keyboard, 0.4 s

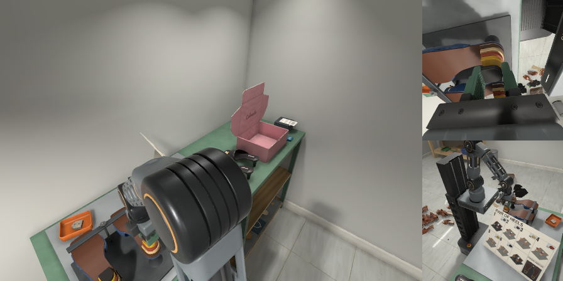R -193 567 355, 1 100 -1, 77 -1 -64, 32. Base. Camera 741, 0 53 85, 100 0 0

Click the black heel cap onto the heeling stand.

> f16 x32
